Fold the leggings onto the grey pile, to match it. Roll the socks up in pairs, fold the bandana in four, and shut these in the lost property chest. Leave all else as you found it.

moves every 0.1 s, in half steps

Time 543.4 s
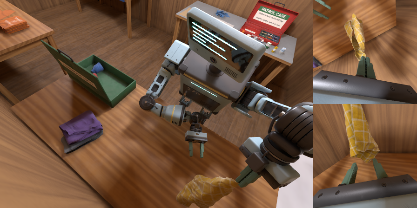C554 R569692309488510401401500512046e505693391 L569611269480592465526471408002e641601313

hold
R479494513506494500500 L504500501499508499500
R458486527511488500500 L509500505497516494500
R447482533511486500500e426466538 L510500507498520493500
R452484534511486500500 L510500507498520493500
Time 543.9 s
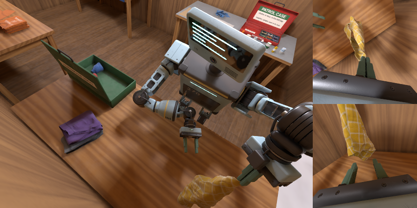C554 R561690314496517402400500504046e494689396 L571611270479592466514468406002e643602312

R453486533514486500500 L511502505500520494500
R453486533514486500500 L511500505500520494500
R453486533513486501500e437456553 L511500505498520493500
R454488534513486501500e441452554 L511500505498520493500
R454490534513486501500e448454558 L511500505498520493500
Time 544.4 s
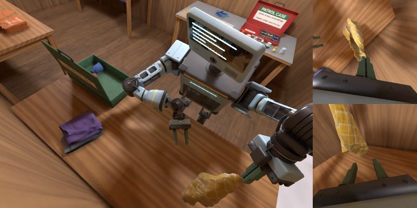C554 R549686323509529405400500491046e477678409 L574611271479593469495467406002e646602312

R456492535510488501500e453458562 L511502505498520493500
R456492535510490501500 L511502505498520493500
R454494534511490502500 L511500505498520493500
R456492533511490502500 L511500505498520493500
R456492535511490502500 L511500505498520493500
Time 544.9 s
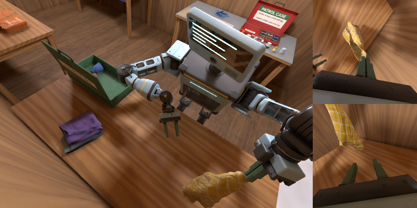C554 R536684332517539409402500481046e466667426 L577612273479593471475466409002e648603311

R456494535510488504500 L511500505500518494500
R456496535510488504500e481452570 L511500505500518494500
R457496534511490502500e485448566 L511502505498520493500
R456494533511490502500 L511500505498520493500
R454494534511490502500 L511500505498520493500
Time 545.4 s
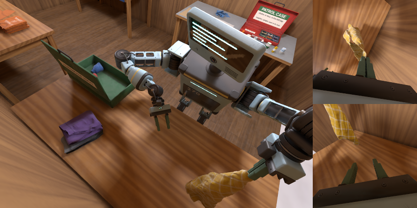C554 R525682342525548416404499471046e461654444 L580612274480594474457467416002e651604311

R456494535511490502500 L511500505498520493500
R456496535511490502500 L511500505498520493500
R456498535509490503500 L511502505498520493500
R456496535509490503500 L511502505498520493500
R457496537507490504500 L511500505500520494500
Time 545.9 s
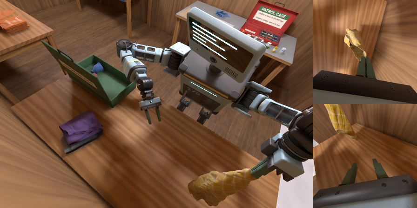C554 R513681351531556423407500463046e462647461 L583612276481595476440469426002e653604310

R462494541506490503500 L511500505500520494500
R465496544506490503500 L511500505498520493500
R466496548506490503500 L511500505498520493500
R466496551506490503500 L511500505498518493500
R469496553504490504500 L511502505498518493500
